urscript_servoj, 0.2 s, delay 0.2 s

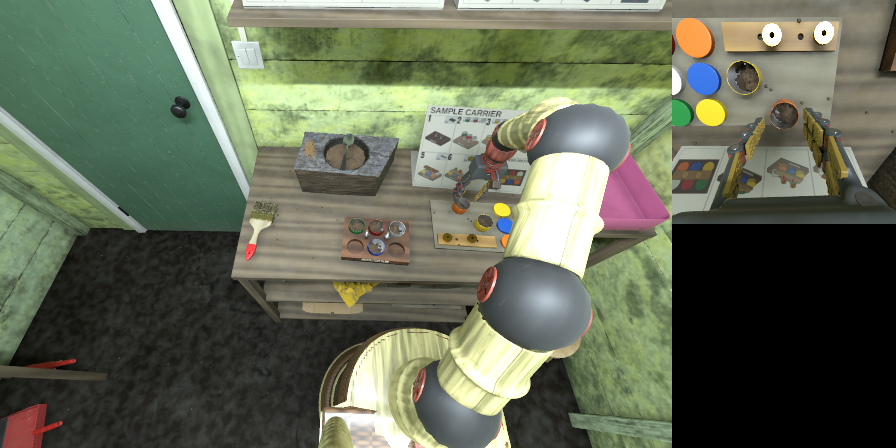R joints 23 33 29 71 1 46 -23, 653 -255 893, 0 1 -100, 1 100 1, 64. Torso joints 244. Base. Head 2 60. Camera 48 188 1719, 50 2 -87, 3 -100 0
servoj([0.3939, 0.5777, 0.5073, 1.2466, 0.0144, 0.8082, -0.3951])
rq_move(132)
set_torso([0.244])
set_base([0.000, 0.000, 0.0000])
set_head([0.0304, 1.0399])

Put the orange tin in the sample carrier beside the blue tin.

servoj([0.3949, 0.5836, 0.5070, 1.2402, 0.0079, 0.8028, -0.3931])
set_base([0.000, 0.000, 0.0001])
